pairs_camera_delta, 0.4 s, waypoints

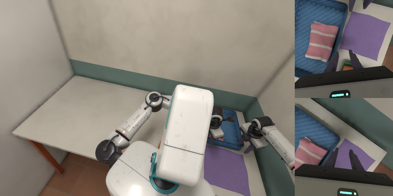R 563 289 857, 15 67 73, 20 70 -68, 45. L 374 247 881, 19 67 72, 18 70 -69, 43. Base. Camera 887, 7 -72 -69

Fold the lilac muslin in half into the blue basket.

R: position x=+3 y=+120 z=-13 rotation rx=-3.5 ry=+12.7 rz=+15.9 | L: position x=+11 y=+118 z=-9 rotation rx=-2.9 ry=+11.2 rz=+16.8
